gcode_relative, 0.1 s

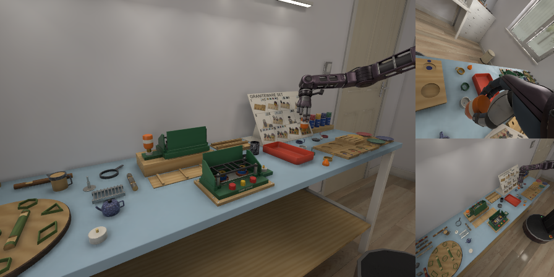R 515 -290 148, 0 0 -100, 17 99 0, 31, tips 13 17 104, 20 60 105, 5 61 105, -9 35 47, -18 35 43. Base. Camera 771 797 355, 22 -93 -29, -97 -22 -1

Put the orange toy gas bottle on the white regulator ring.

G91 G1 X0.0 Y0.0 Z0.0 A0.0 B0.0 C0.0 S16.4
M100 (base) 9.3 21.6 -0.8
